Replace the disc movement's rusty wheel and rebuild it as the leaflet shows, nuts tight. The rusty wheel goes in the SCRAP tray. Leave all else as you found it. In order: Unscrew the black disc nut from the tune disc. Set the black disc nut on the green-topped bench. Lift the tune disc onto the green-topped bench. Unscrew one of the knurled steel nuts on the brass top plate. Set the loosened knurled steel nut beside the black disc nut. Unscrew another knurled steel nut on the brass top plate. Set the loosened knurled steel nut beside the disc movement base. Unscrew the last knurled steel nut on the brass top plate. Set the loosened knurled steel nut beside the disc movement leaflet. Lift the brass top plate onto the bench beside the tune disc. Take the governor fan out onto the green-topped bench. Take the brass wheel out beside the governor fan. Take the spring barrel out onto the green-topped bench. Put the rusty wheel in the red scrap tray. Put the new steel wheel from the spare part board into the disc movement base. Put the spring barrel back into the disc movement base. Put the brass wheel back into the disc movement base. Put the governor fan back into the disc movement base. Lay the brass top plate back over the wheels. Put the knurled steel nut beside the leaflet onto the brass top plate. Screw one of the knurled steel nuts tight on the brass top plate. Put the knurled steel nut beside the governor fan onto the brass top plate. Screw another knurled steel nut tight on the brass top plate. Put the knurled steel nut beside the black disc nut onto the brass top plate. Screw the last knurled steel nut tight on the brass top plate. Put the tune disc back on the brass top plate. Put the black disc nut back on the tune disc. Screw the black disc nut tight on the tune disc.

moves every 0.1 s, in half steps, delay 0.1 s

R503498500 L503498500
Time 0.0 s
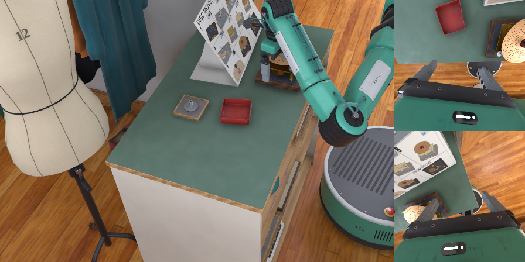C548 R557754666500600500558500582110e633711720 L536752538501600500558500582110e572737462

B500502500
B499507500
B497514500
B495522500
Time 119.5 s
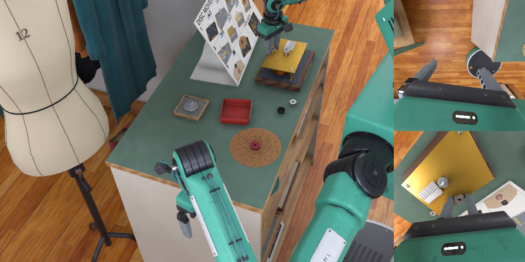C548 R541785604500600500423500437030e632710615 L478752406501600500557500582110e515737331

hold
hold
R503498500500492500500
R503498500500458500500
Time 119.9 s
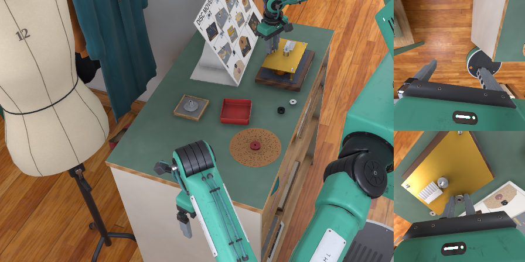C548 R541785604500600500423500437023e632710615 L478752406501600500557500582110e515737331

R503498500500420500500
R503498500499404501500e501506501
R504498501499402501500
R504498501499402501500
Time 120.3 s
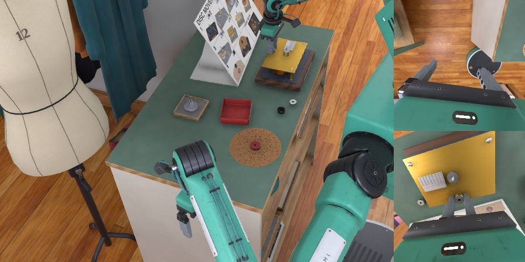C548 R541785604500600500463500407023e632711615 L478752406501600500557500582110e515737331

R504498501499402501500e499506501
R504498501499402501500
R504498501499402501500
R504498501499402501500
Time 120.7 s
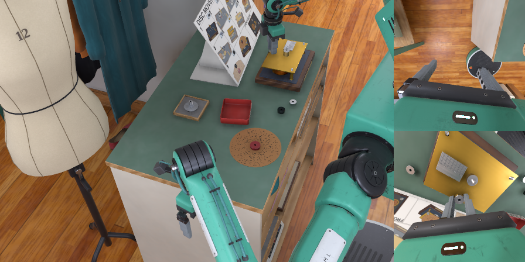C548 R541785604500600500537500407023e633713616 L478752406501600500557500582110e515737331

R504498501500402500500e497504500
R504498501500402500500
R503498503500402500500
R503498503500402500500e494502500
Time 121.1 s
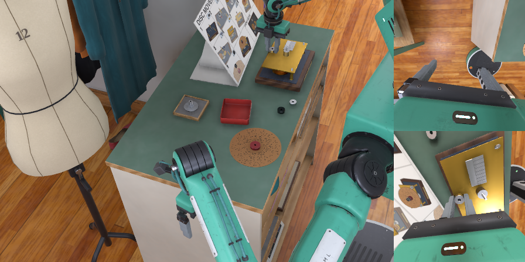C548 R541785604500600500590500457023e633715616 L478752406501600500557500582110e515737331

R503498503500400500500
R503498503500402500500
R503498503500404500500
R503498503500402500500e494502500
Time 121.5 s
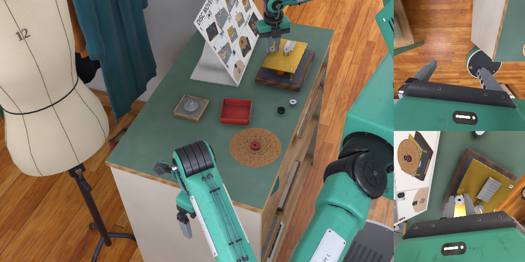C548 R541784604500600500595500530023e633716616 L478752406501600500557500582110e515737331

R503498503500400500500
R501498501500400500500
R501498501500410500500
R503496500500444500500
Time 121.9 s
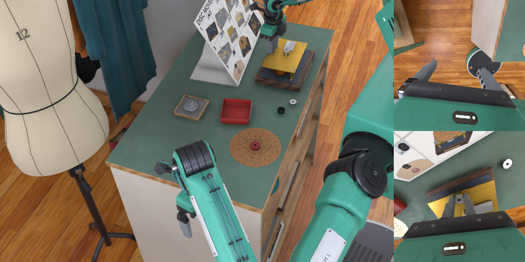C548 R541784604500600500548500587023e633717616 L478752406501600500557500582110e515737331

R503494500500482500500
hold
R501496501
hold
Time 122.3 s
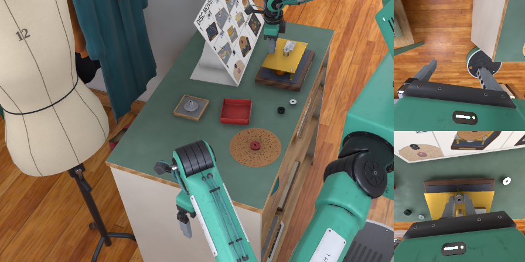C548 R541784604500600500525500597023e633718616 L478752406501600500557500582110e515737331

hold
R503484500
R500468497e497482497
R492452483
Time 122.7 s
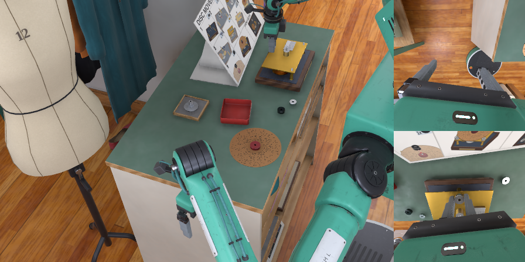C548 R541782604500600500526500597023e633717616 L478752406501600500557500582110e515737331

R480444466500502500500
R462466442500504500500
R450500423
R447526415500504500500e424496485
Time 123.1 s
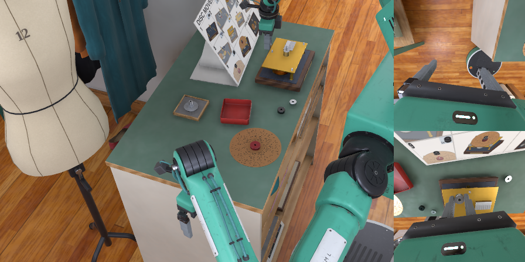C548 R534774595500600500527500596023e628713615 L478752406501600500557500582110e515737331

R450536421e428502484
R455548426499504501500e431514484
R462560439499504501500e436522484
R472570455499504501500e448528487
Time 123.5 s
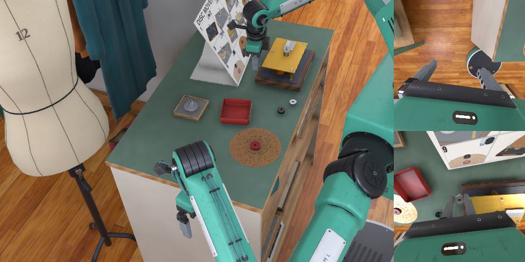C548 R523783578500600500530500595023e611713611 L478752406501600500557500582110e515737331

R482576470501504501500
R493570484
R499558493499502501500
R501536499
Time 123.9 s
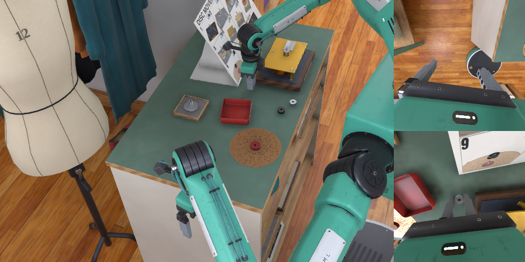C548 R519799572500600500532500595023e602720609 L477752406501600500557500582110e515737331

R504520499
R503508500
hold
hold
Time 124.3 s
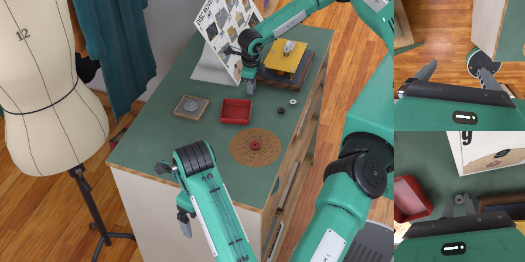C548 R519803572500600500533500594023e601723609 L478752406501600500557500582110e515737331

hold
R503502500500500500510
hold
hold
hold
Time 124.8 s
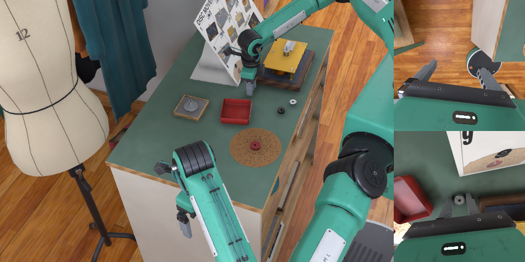C548 R519804572500600500533500594033e601723609 L477752406501600500557500582110e515737331

R503490500
R503478500
R507456504
R513432510
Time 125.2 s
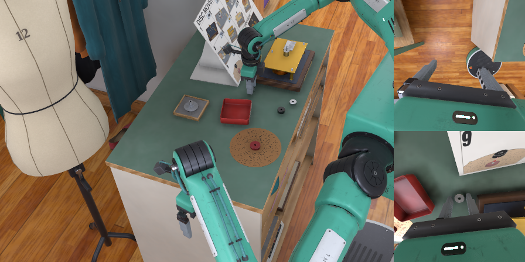C548 R519801572500600500533500594033e602722609 L478752406501600500557500582110e515737331

R525420520500502500500e531458506
R541420530500504500500
R554426540500504500500
R562434548500504500500
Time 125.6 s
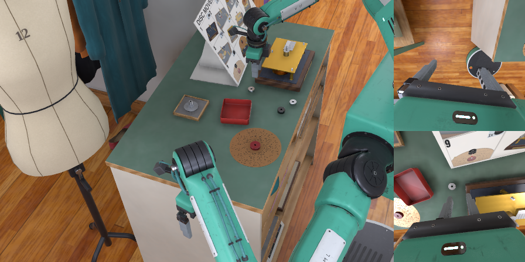C548 R526784577499600500535500594033e610714611 L478752406501600500557500582110e515737331

R568440554500504500500
R572444556499504499500
R572446556499504499500e581488508
R572450556500504500500e579490503
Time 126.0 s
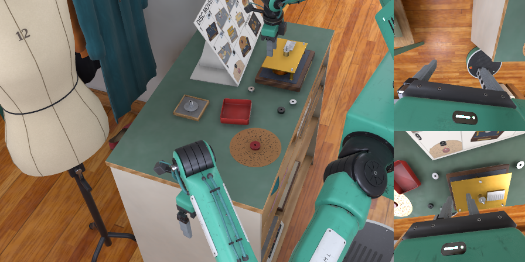C548 R540771589499600499537501593033e628711615 L478752406501600500557500582110e515737331

R565472548
R552506538501502499500
R532524524
R514526511
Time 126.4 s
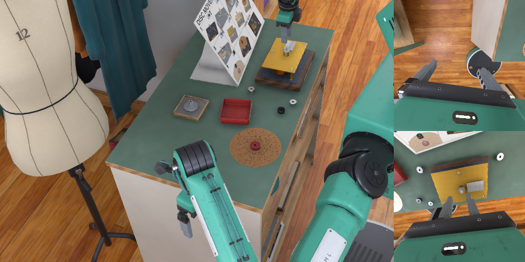C548 R553768598499600500539500592033e644712616 L478752406501600500557500582110e515737331

R504518501
hold
hold
hold
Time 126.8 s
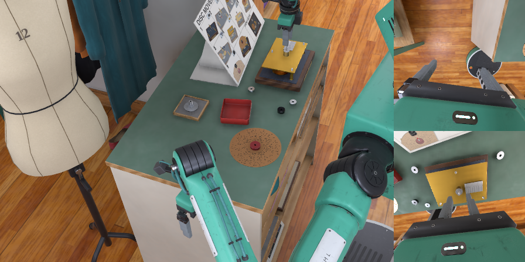C548 R553771599500600500539500592033e646714616 L478752406501600500557500582110e515737331

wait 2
R501508499
R503518500
R503526500
R501530501
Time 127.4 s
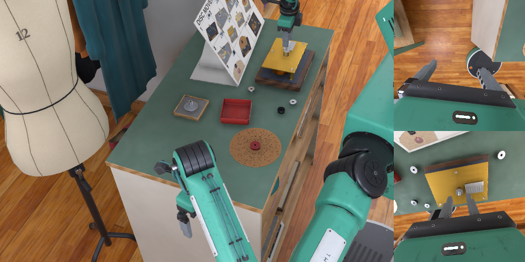C548 R553773599500600500539500592033e646715616 L478752406501600500557500582110e515737331

R501532499
R501530499
R503526500e499504501
R503522500e499504501
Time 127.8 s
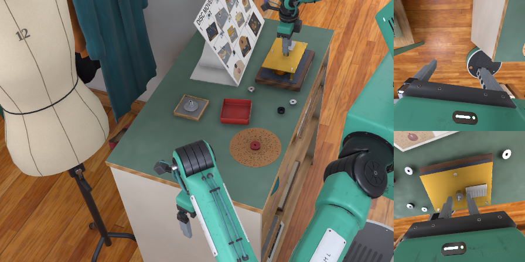C548 R553780599500600500539500592033e645717617 L478752406501600500557500582110e515737331

Re494502500
hold
R501498499
R503498500500500500467
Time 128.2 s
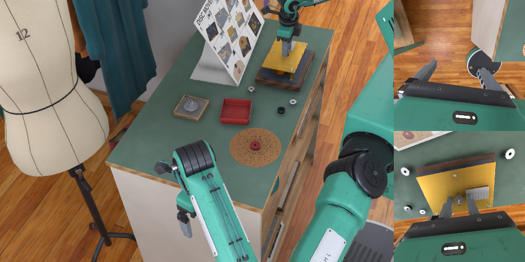C548 R553783599500600500539500592033e645717617 L478752406501600500557500582110e515737331

hold
hold
hold
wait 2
R501486499
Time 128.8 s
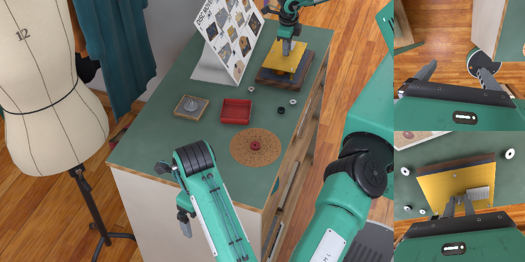C548 R553783599500600500539500592021e645718617 L478752406501600500557500582110e515737331

R501468499
R500444497
R496424493
R483414477501498501500e477464494
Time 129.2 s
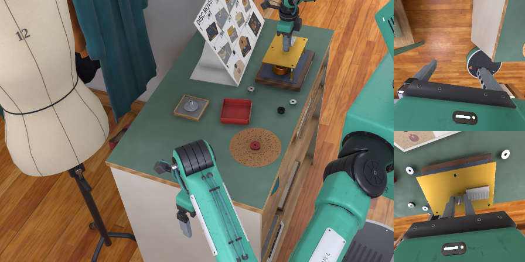C548 R553776599500600500539500592021e645716616 L478752407501600500557500582110e515737331

R468420459500496500500e456460493
R451446439500494500500e435464491
R438474423501494501500e415472488
R434494416501494501500e411480487
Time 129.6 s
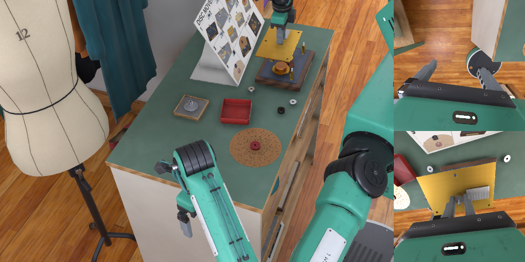C548 R544763588500600500536500593021e637708615 L478752406501600500557500582110e515737331

R434504416499494501500e407486482
R435506418499494501500e407488477
R435506418501492501500e404490471
R435506418501492501500e404494465
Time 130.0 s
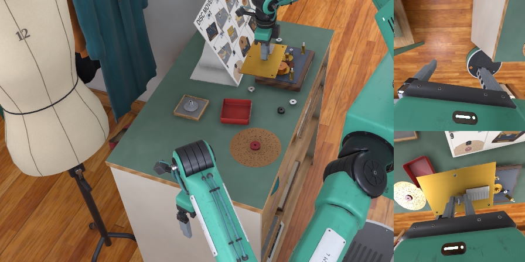C548 R529765570500600500532500595021e616705611 L478752406501600500557500582110e515737331

R434506416500494500500e404494460
R434506416499494501500e406498456
R434506416500494503500e406502450
R435506418501494501500e410504446
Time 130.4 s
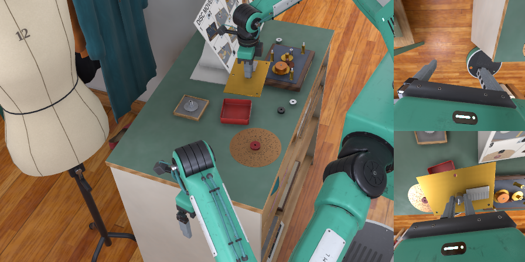C548 R514768551500600500527500596021e596704602 L477752406501600500557500582110e515737331

R435506418500494500500e413504440
R434506416499492501500e417506436
R434504419500494503500e421508432
R434504419500494503500e424510426
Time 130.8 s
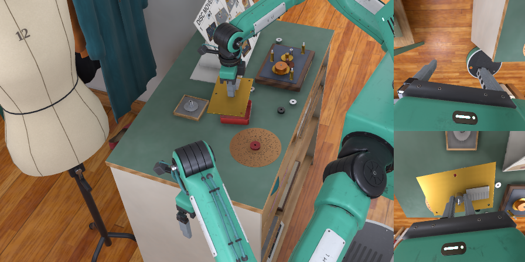C548 R499770532500600500522500598021e576705590 L477752406501600500557500582110e515737331

R437508422500494500500e430514423
R440518425500494500500e433526423
R444530432500494503500e440532428
R456550447500494503500e452538440
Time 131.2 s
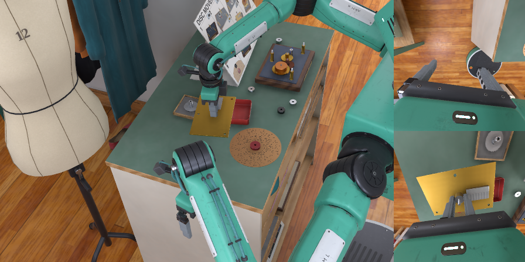C548 R485775515501600500518500598021e561708573 L477752406501600500557500582110e515737331

R472566466e465544456
R486570483501498501500e476546473
R497564494e486540486
R501556501e492532491
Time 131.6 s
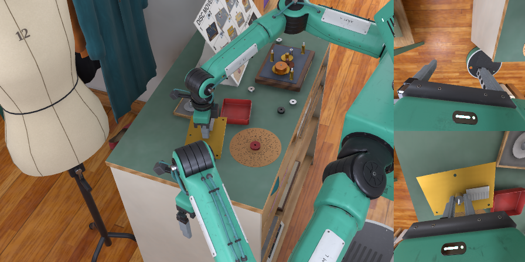C548 R478790507500600500515500599021e553717563 L477752406501600500557500582110e515737331

R503544503e494526494
R503528503e496520496
R504514501e497514497
R504502501e497510497
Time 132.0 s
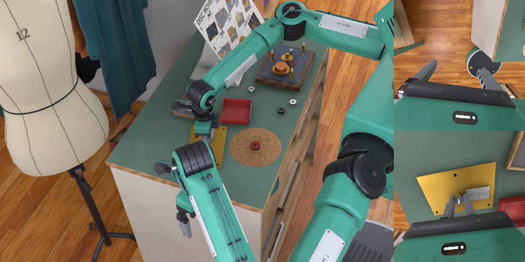C548 R478800507500600500515500599021e551723562 L477752406501600500557500582110e515737331

Re497506497
hold
hold
R504504501500500500513
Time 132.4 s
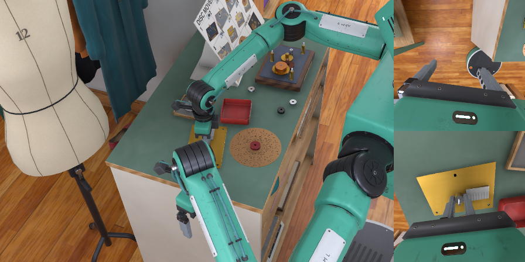C548 R478800507500600500515500599021e551724563 L478752406501600500557500582110e515736331

hold
R503504500
hold
R503496500
R503484500
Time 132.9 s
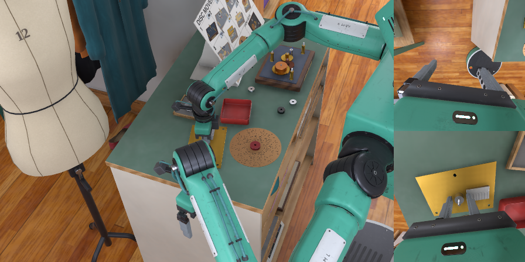C548 R478801507500600500515500599034e551725562 L478752406501600500557500582110e515736331

R501468501
R504446501
R507430504500502500500e507460501
R514416514499510501500e514450511
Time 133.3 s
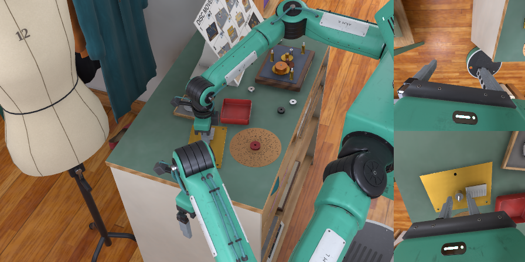C548 R478795507500600500515500599034e552721563 L477752406501600500557500582110e515736331

R524414527500518500500e525450526
R541430550500528500500e537458545
R558452570500540500500e553462565
R567476580499544499500e559474571
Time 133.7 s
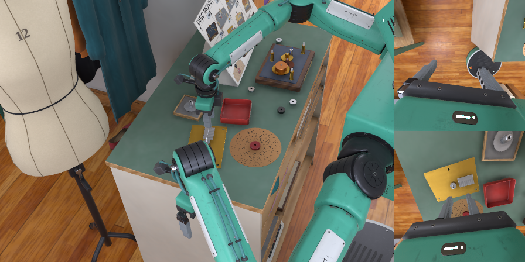C548 R483778514499600500528500596034e558710570 L477752406501600500557500582110e515737331

R569492584499544499500e565480571
R570500585500546500500e567486568
R573502585501546499492
R572500587501546499500
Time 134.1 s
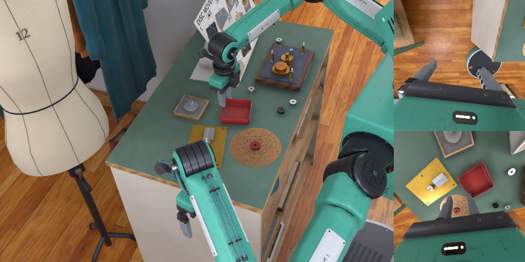C548 R498775532499600500559501581034e573704586 L478752406501600500557500582110e515737331

R570500585499544499500
R572500584499546499500e580496553
R572500584501546499500e582492546
R570498585501546499500e583496542
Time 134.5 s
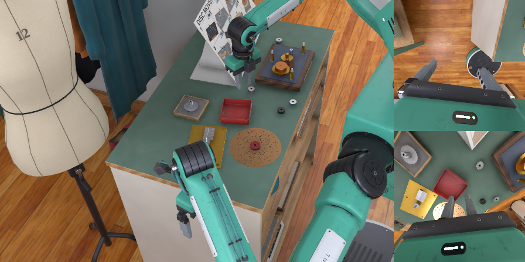C548 R513775551499600500583501555026e591703600 L478752406501600500557500582110e515737331

R570500585500546500500e586502539
R570500585500544500500e587504534
R572500584500544500500e588506529
R570500585501546499500e589506525
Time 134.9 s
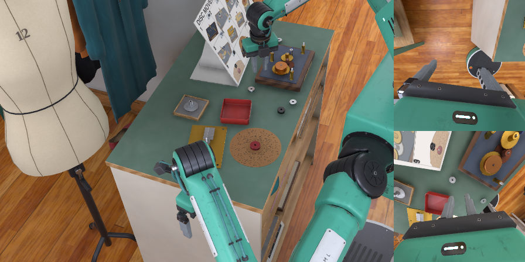C548 R528775570499600500597501524026e612703609 L478752406501600500557500582110e515737331

R569500584501546499500e588510520
R570500582500544500500e586516516
R570500585500544500500e589518513
R570504585501540499500e582522509
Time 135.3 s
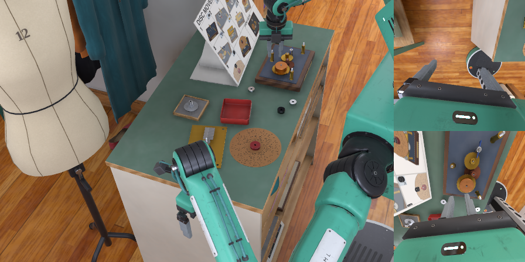C548 R543776588499600500599501489026e632705614 L478752406501600500557500582110e515737331

R566508581501536499500e572522505
R556520565499526499500e558522502
R542530548500514500500e538522502
R524530527
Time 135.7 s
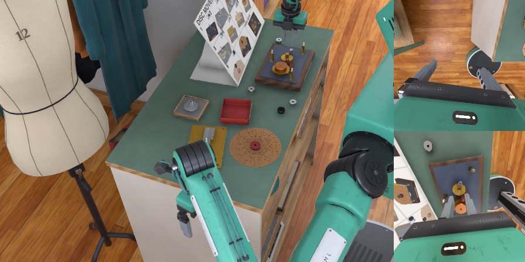C548 R557778606500600500593500463026e649710615 L478752406501600500557500582110e515737331

R508522509
R503512500
hold
hold
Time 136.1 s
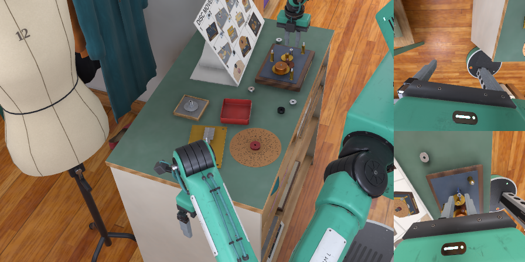C548 R560783609500600500592500461026e652713615 L478752406501600500557500582110e515737331

R501498499
hold
hold
R501508499
R501518499
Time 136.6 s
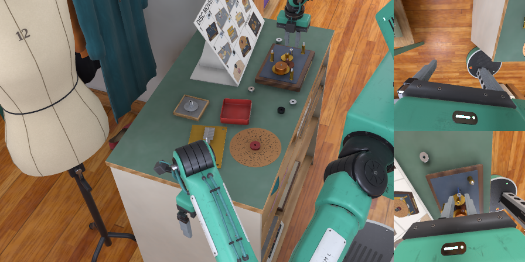C548 R560784609500600500592500461026e652713615 L478752406501600500557500582110e515737331

R501526499
R501528499
R503526500
R503520500
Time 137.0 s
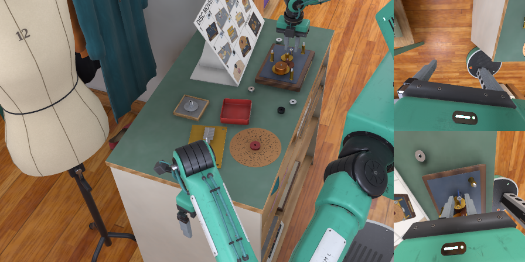C548 R559790609500600500592500461026e651714616 L478752406501600500557500582110e515737331

R503510500
hold
hold
R501498499500500500474
hold
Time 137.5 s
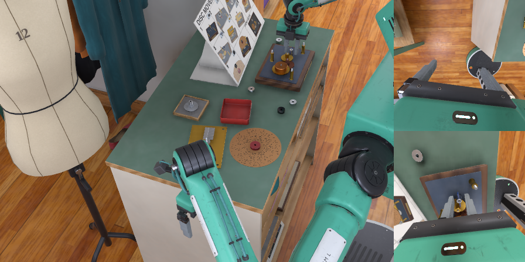C548 R559792609500600500592500461026e651715616 L478752406501600500557500582110e515737331

hold
hold
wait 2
R503484500
R501468501
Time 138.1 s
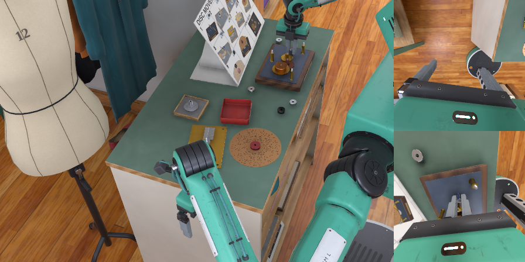C548 R559792609500600500592500461010e650715616 L478752406501600500557500582110e515737331

R501456499e501480496
R503448500
R503436503
R504432513
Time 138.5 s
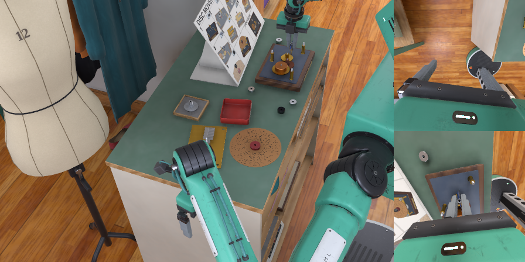C548 R559783609500600501592500461010e652712615 L478752406501600500557500582110e515737331

R512456541
R519492568
R522532577e510514501
R521562575
